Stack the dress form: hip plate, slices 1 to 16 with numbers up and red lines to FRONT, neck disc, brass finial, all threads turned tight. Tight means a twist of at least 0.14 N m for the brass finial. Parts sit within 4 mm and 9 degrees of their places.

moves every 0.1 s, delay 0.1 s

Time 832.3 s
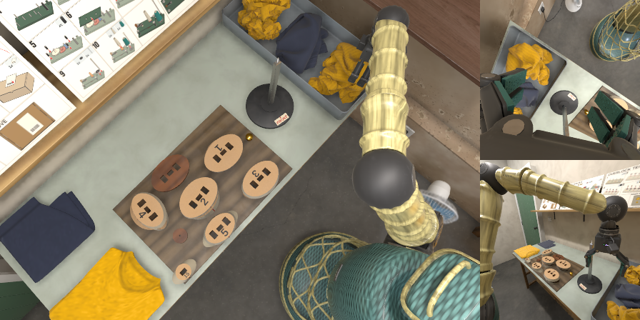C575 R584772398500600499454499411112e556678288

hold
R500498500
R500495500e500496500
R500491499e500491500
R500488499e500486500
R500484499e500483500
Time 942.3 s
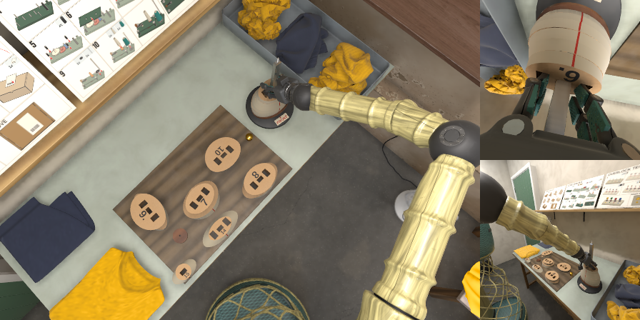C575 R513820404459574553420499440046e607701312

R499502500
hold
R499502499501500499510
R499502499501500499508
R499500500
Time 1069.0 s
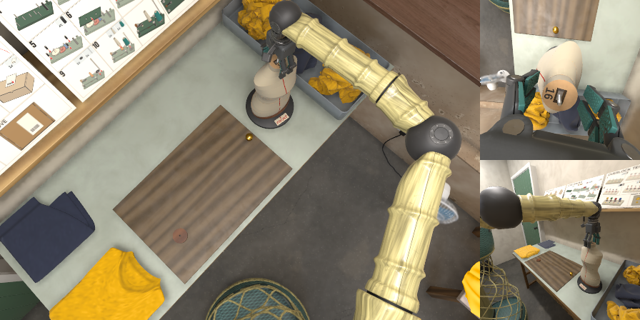C575 R514776404500600500440500580080e597708317

R499495500
R500489500
R500481499
R499472498
R492471492500499500500
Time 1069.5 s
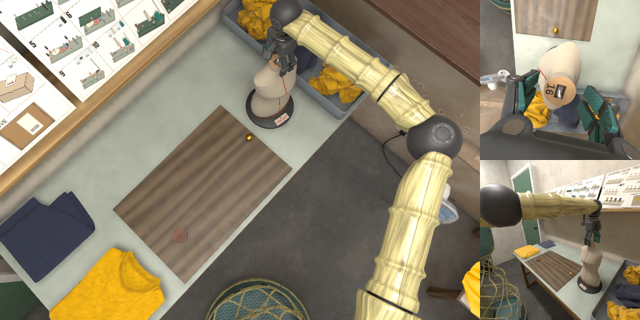C575 R514772404500600500440500580080e598706316

R481479480500497500500
R471496469500494499500
R465513463500491499500
R463525460500487499500e495508503
R462528460500484499500e493513504
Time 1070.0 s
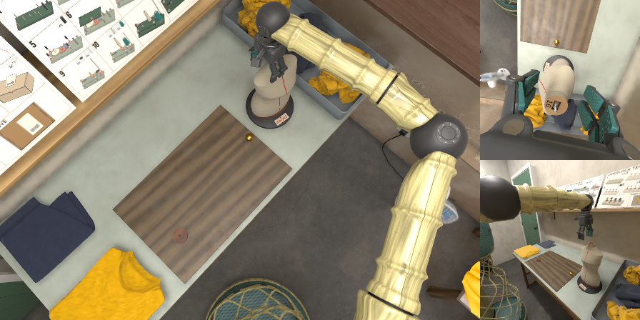C575 R505764394500600501434500575080e597702316

R462528460500482499500e489510505
R462528459501482500500e488507505
R463528457501482500500e488509505
R464527456500481500500e485511506
R465528457500481500500
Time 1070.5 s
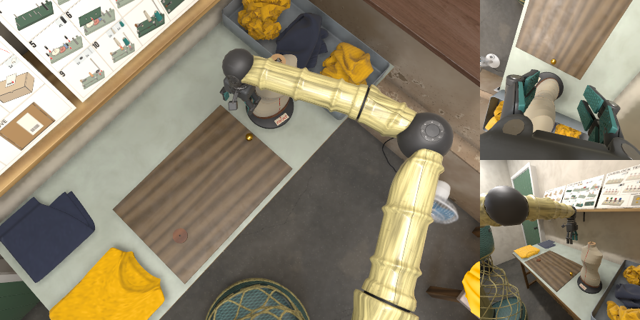C575 R483781369502600503412500548080e592707319

R466528456501482500500
R467528455501482500500
R468528454500482500500e479512506
R470527453500482500500e477515506
R471528452499483500500
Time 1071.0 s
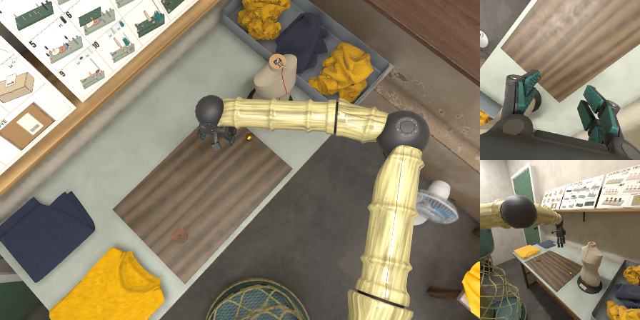C575 R465796344501600505401500515080e581713322

R472528452499483500500
R474529451499483500500
R474527451499483501500e473516504
R476528450499483500500e472519503
R477528450499484500500
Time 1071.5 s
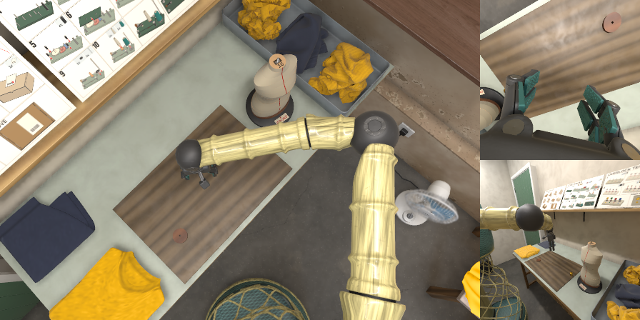C575 R451812317500600503402500482080e566720324

R477526450498484500500
R478528448498483499500
R477527448499483500500e462521498
R477528449499485500500
R479529450499488500500
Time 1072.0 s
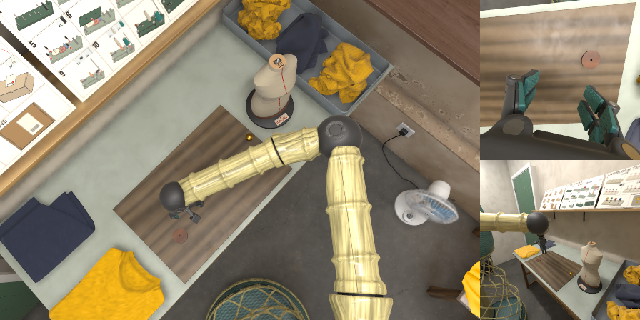C575 R439827289500600501412501452080e547730325

R482531457499492500500
R487534469499495500500e475526493
R492532482e484526493
R497525493500499500500e492519495
R499514497e498509498
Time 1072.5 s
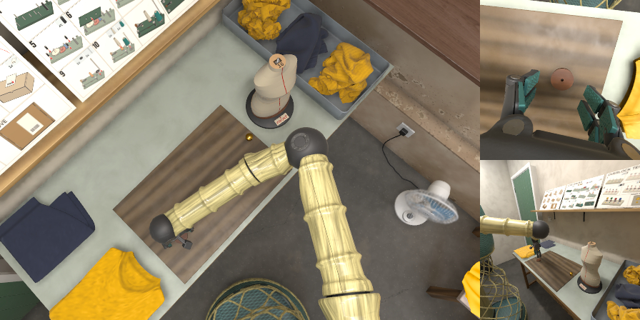C575 R431845269501600500420500440080e530742321

R500506499e499503499
hold
hold
hold
hold
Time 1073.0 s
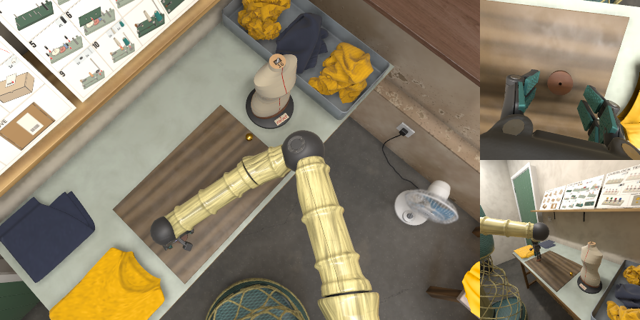C575 R430848269501600500420501439080e529745320

R500506500
R499513500
R499518500
R499519500
R500517500
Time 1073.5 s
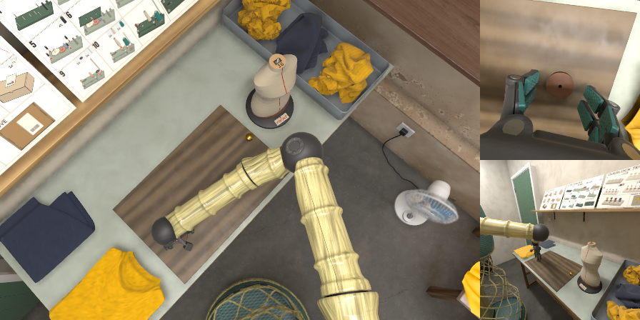C575 R430852269501600500420500440080e528747320

R500513499e501510498
R500506499
hold
R499499500
hold
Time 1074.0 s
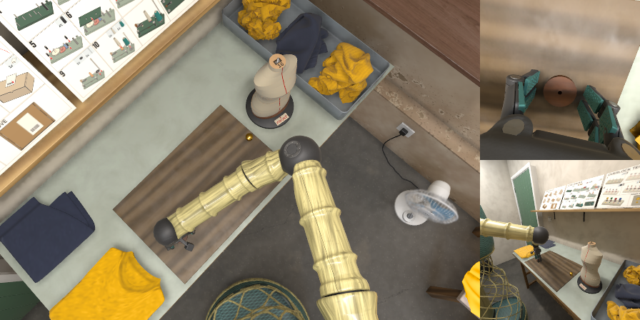C575 R430859269501600500420500440080e528751319

R500500500500500501460
R500500500500500501460
R500500500500500500460
R500500499500500500460
R500500499500500500490
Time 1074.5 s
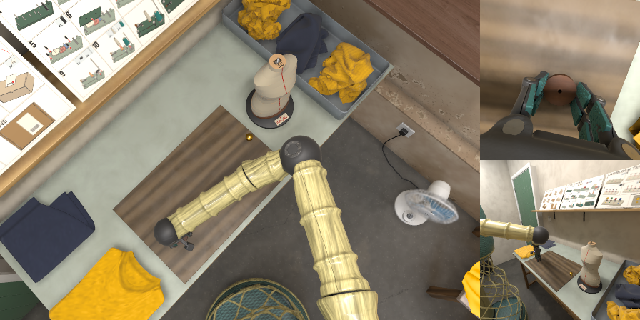C575 R430859269500600500420500440052e528751319

R500494500500500500490
R499485500500500500490
R499474500
R501465500e505481505
R504455506e511474507
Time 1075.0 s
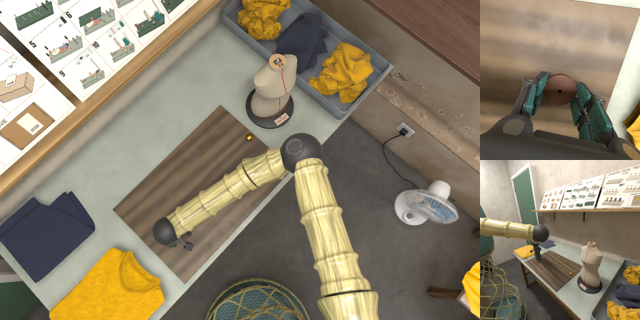C575 R430852268499600500420499440052e529747320

R508448513e516467508
R515449524500501499500e528466509
R521454534500503499500e537467508
R526461541500507499500e543471506
R528465545499511500500e546476503
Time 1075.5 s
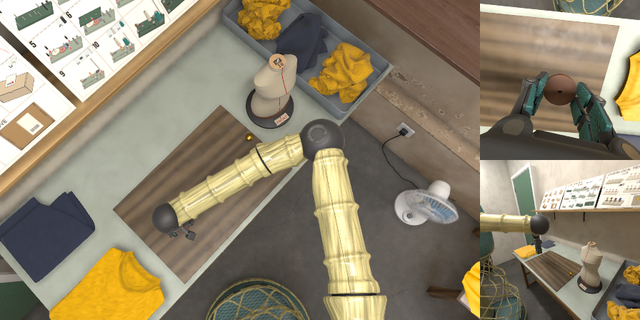C575 R435829276500600500420500441052e541730324

R528466545499515500500e547478501
R529466545500518499500e544479499
R528466545500519499500e540481497
R528466546500519499500e539483495
R529466546501519499500
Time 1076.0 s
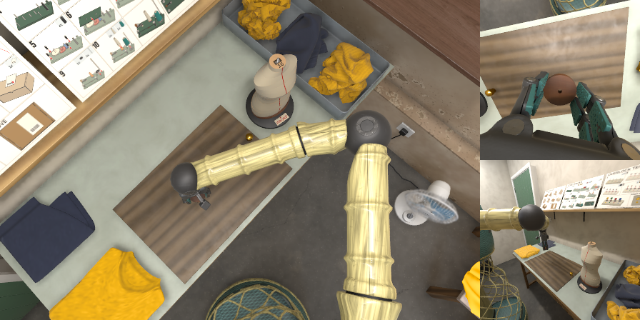C575 R451808303500600499406499467052e566718325

R529467544501520500500
R528465544500520500500
R528466544500520500500
R527466545500520500500e526488492
R528466545500520499500e524489492
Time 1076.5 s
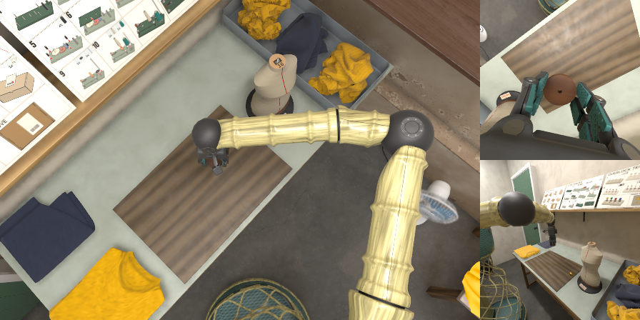C575 R466789329499600500400499504052e585709321

R527467544500520499500e519489493
R528467544500520500500e517488493
R529468545501521500500e516488493
R529471546501521499500e513491494
R530475548500521499500
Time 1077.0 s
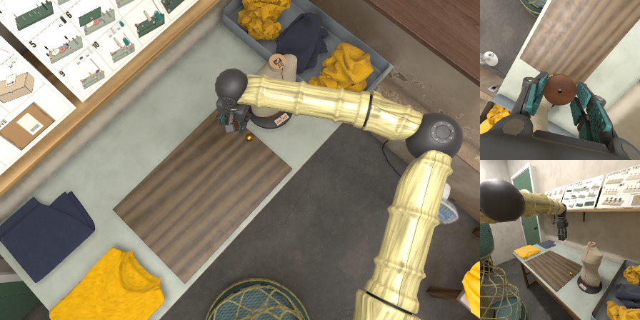C575 R480773351499600499407500538052e596703316

R531480549500521500500
R533485549501520500500
R534489550501518499500
R534494550501515499500
R532498548501511499500e496503502
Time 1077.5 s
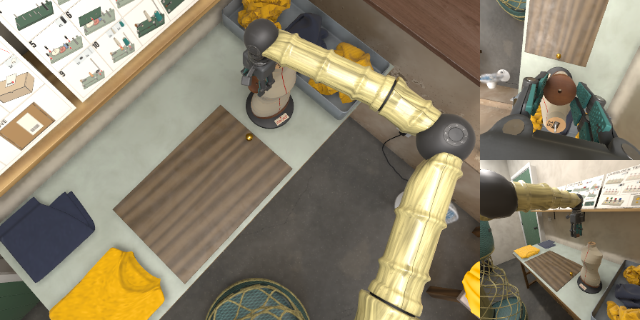C575 R497761379499600499429500571052e600700315

R528501541e496505502
R523502533501502500500e495505503
R515503522
R508505512
R502504505
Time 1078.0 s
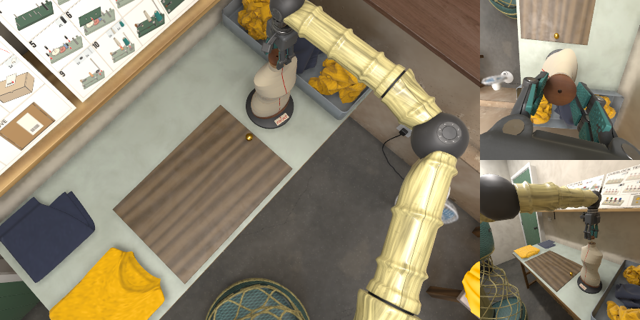C575 R513761402499600499440501580052e597702316

hold
hold
hold
hold
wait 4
R499504499
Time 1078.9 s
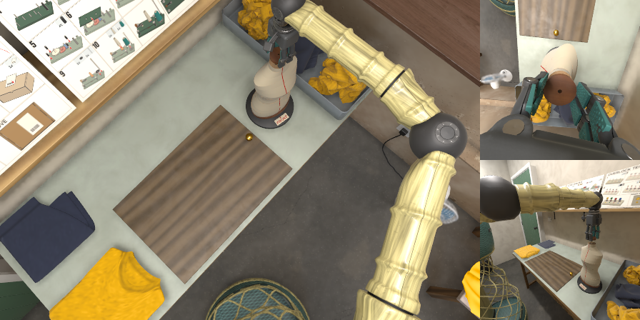C575 R514762404500600500440500580052e597702316

R500509499
R500510499
R500509500
R499508499
R499507499
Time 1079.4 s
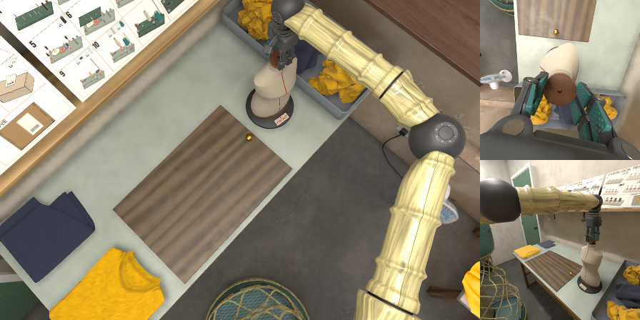C575 R514767404500600500440500580052e597704316

R499507499
R499507499
hold
hold
R500501500500499499527
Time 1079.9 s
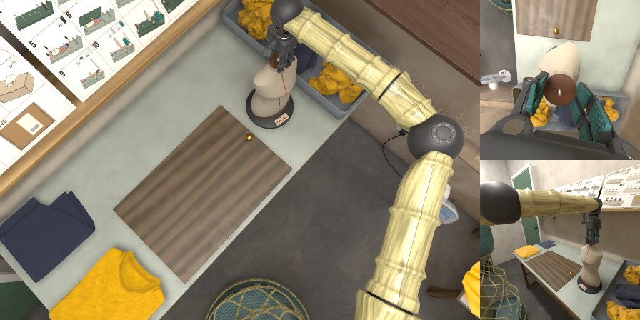C575 R514770404500600500440500580052e597705316

hold
R499500499500500500500
hold
R500497499
R499492499
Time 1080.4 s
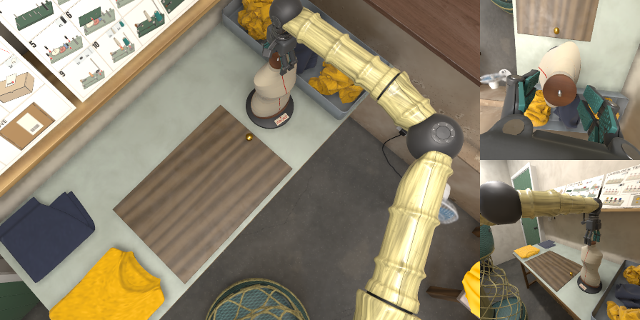C575 R514770404500600500439501579079e597705317

R499484499
R499474499
R499469494500502501500
R495479475498509504500
R492494458496516507500
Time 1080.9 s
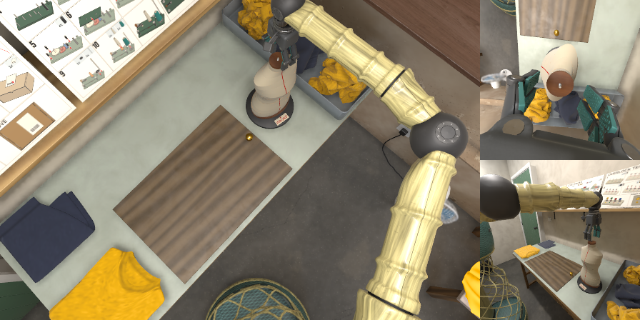C575 R514761403500600500440500580079e598701316

R492508453495522510500
R491516457494525513500
R489522462495526514500e536520483
R488526466496526515500
R488533470498526515500
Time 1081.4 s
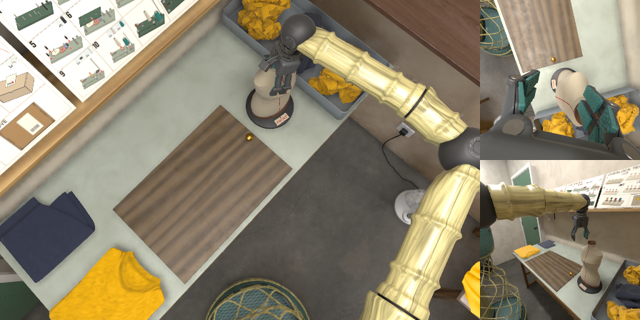C575 R510763383482598496472499596079e616705308

R489539475500527513500
R488547481501528510500
R486554486500529506500
R485559491499528499500e490515508
R486563495497527493500
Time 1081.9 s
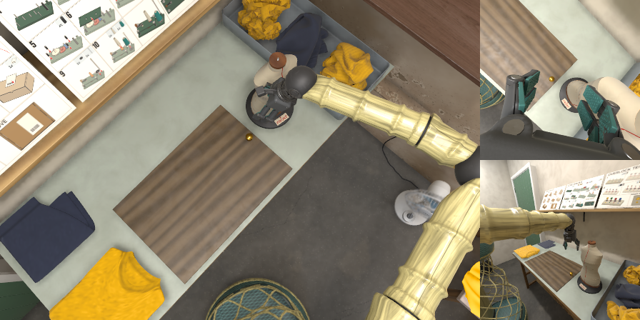C575 R504784369462592509523500597079e627714301

R486564497493525488500
R487563497490523485500
R489562498488522485500e446519527
R491562498488521487500
R494556498491515491500
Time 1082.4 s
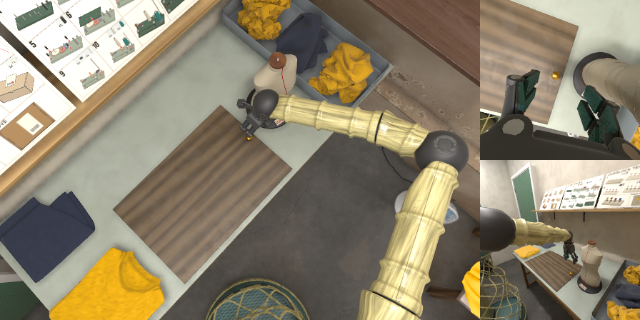C575 R497822367489599508569501573079e605722314

R496547498495508495500
R498535498498504497500
R499522499
R500510500
hold
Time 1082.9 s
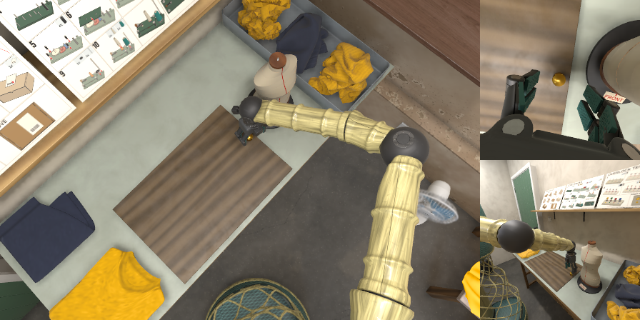C575 R495845366500600499580500560079e591731318

hold
hold
R497506499500500500472
R496514499
R497519499e493514501
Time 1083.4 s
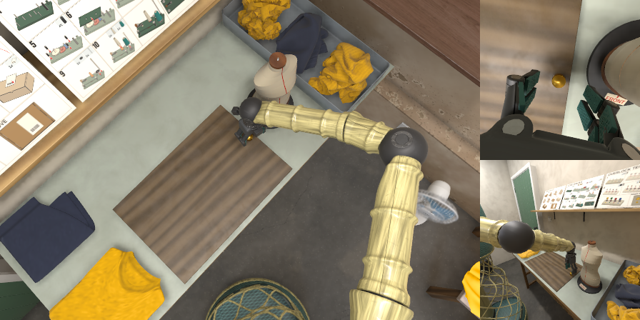C575 R495846366500600500579500561075e590732319

R498519501
R499517500
R499512500
R499506499
R498502499
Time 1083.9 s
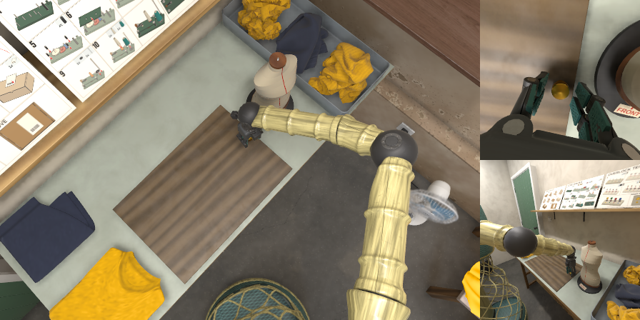C575 R494856366500600499580500561051e587738319

hold
hold
hold
hold
R500499500501500500460
R500499500501500500460
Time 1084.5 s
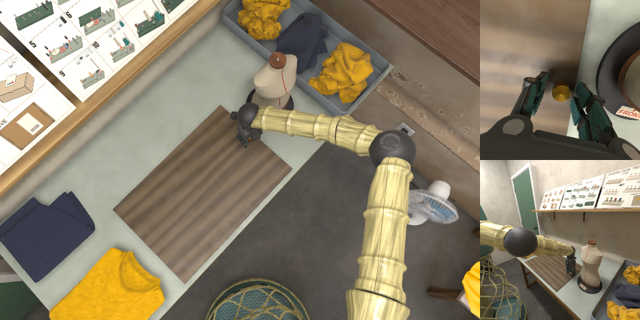C575 R493857366500600500580500561051e586738319

R500499499500500500460
R499500499500500500467
hold
hold
R500496500
R500490500
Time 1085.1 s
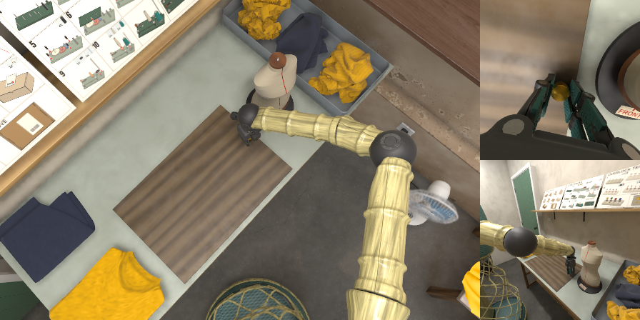C575 R493857366500600500579500561027e587738319

R499481500
R499471499
R500460499499498500500
R500450500499494500500
R499444500500487500500e513476498
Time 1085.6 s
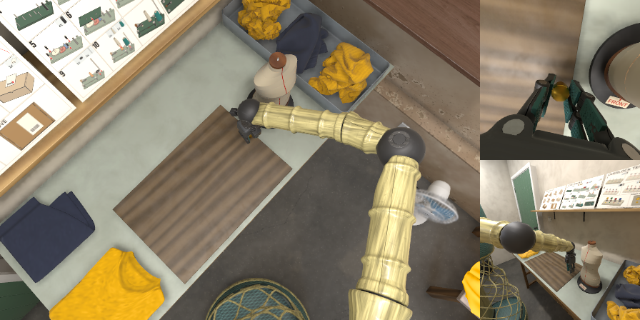C575 R493844366500600500579500562027e590731319

R499443499500480499500e513477497
R500442499499476499500
R499442499499475500500
R500443499499475500500
R500443500499474499500
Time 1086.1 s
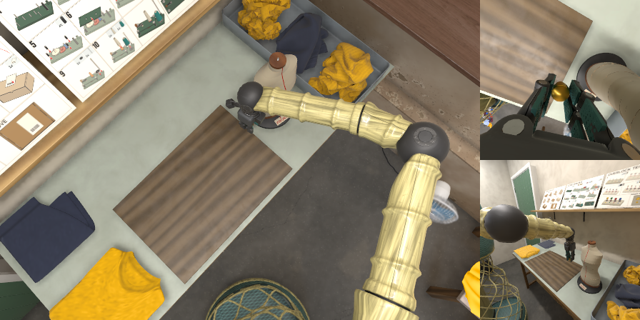C575 R493817366500600500556500583027e597718317

R498443499500473499500e505479497
R499443499500474500500e507482496
R501444501499474500500e506482496
R502443505499474499500e503481497
R505447512500474499500
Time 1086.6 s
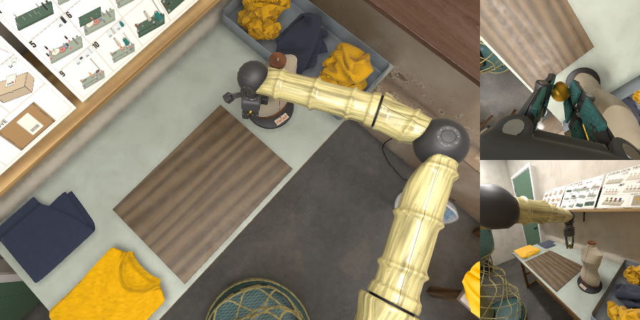C575 R493786366499600500510500599027e602706315

R510451520500474500500
R517460529499474500500
R522470538500474499500
R525482545500477499500
R526491548500481500500
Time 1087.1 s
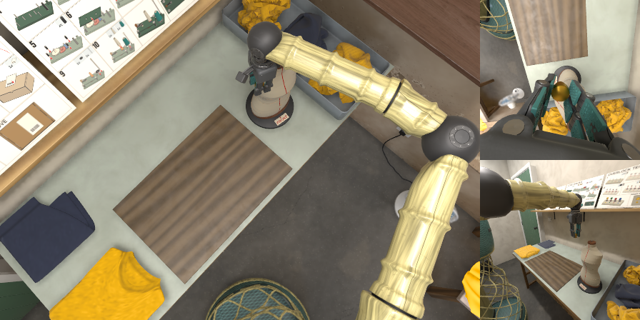C575 R501760379500600499457500590027e602699314

R524497544501487500500
R521500537502494499500
R516502527e493507504
R510504516e497507502
R505505508e498502501
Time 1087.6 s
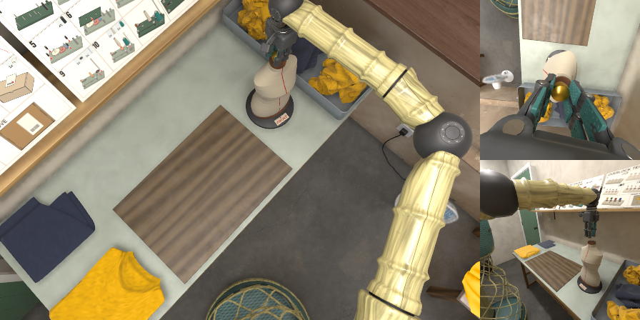C575 R513758402500600499439500579027e598700316

R501501503500500500500
hold
hold
hold
R499504500
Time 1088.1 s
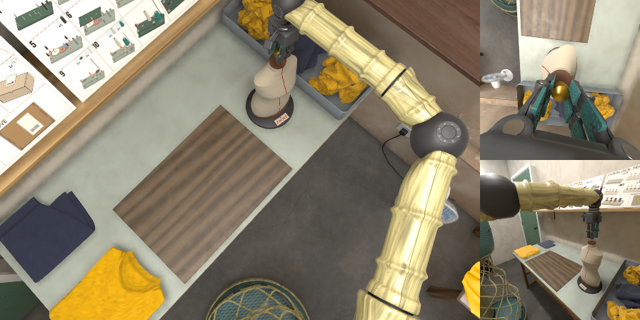C575 R514759404500600500439500579027e597700316

R499509500
R499510500
R499507499501500500500
R499504499
hold
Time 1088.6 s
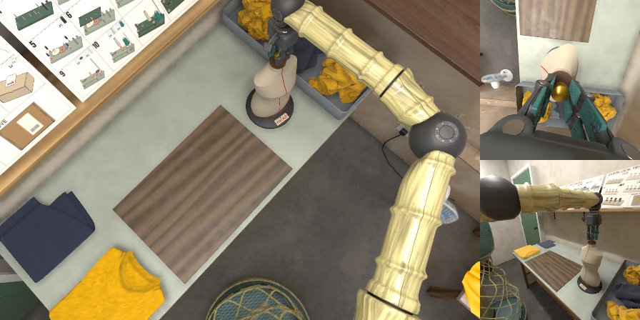C575 R514763404500600500439500580027e597702316

hold
R499501500500510500500
R499500499500522500500
R499500499500534500500
R499500500500544500500
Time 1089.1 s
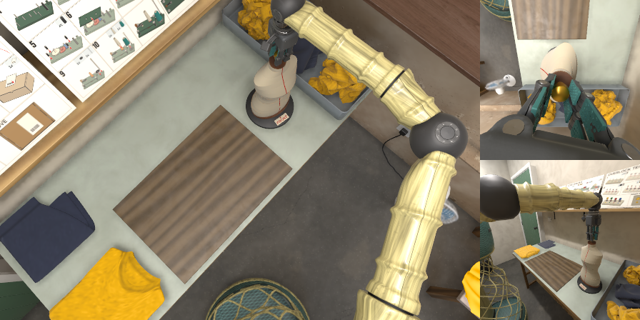C575 R514763404500600500453500588027e597701316

R499500500500549500500e500501500
R499500500500551500500
R499500500500551500500
R499500500501551500500
R499500500501551500500
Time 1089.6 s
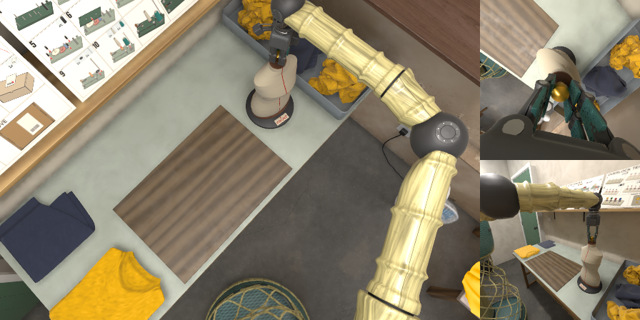C575 R514763404500600500540500591027e597700316

R499500501500551500500
R499500501500550500500
R500500501501550500500e500498500
R500500501501551500500
R499500501501551500500
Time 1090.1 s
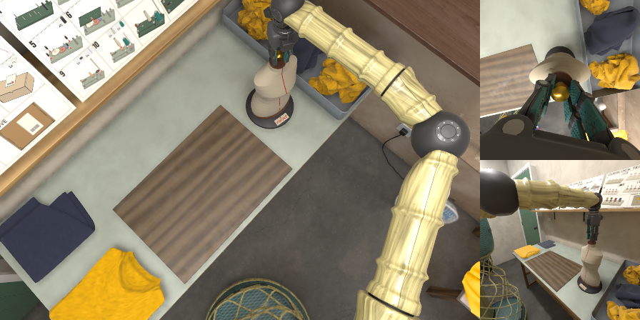C575 R514763404500600499596500529027e597698316

R500500501500551500500
R500500501500551500500e500500500
R500500501501551500500
R500500500501551500500
R501500500500550500500
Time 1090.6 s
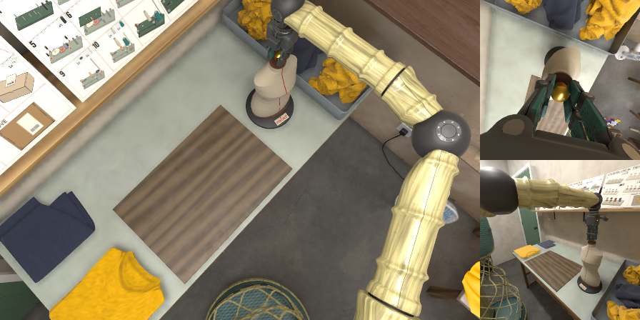C575 R514763404500600500572500430027e596697316

R500500500500550500500
R500500500501551500500
R501500500500550500500
R501500500500545500500e499497500
R500500500500535499500
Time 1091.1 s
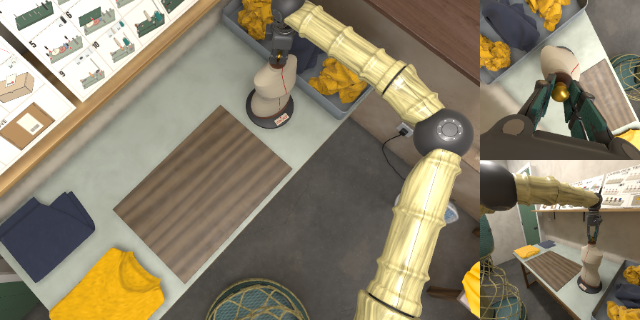C575 R514763404499600500485500401026e596694315

R500500500500523499500
R500500500500511500500
hold
hold
R500500500500499500514
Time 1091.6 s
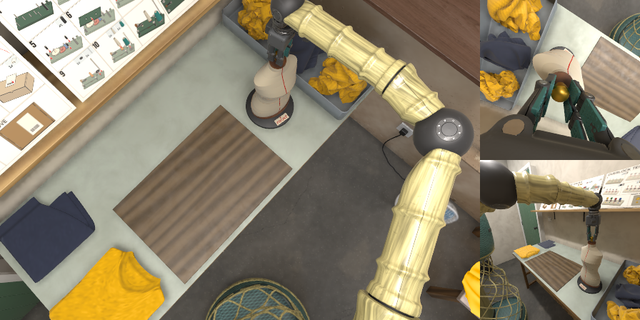C575 R514764404500600500449500414026e595693315

hold
hold
hold
hold
hold
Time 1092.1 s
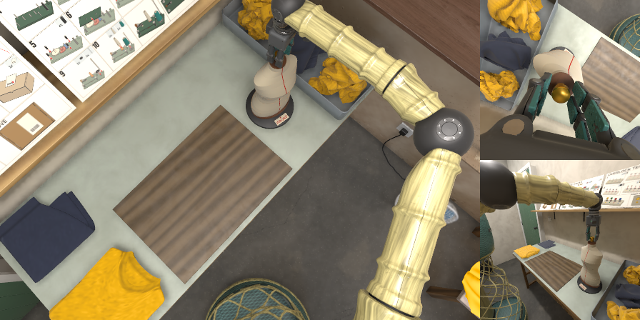C575 R514764404500600500449500414041e595693315

hold
R498499498500490500500
R498498498501479499500
R498498499501468499500e501506501
R499499499500458500500
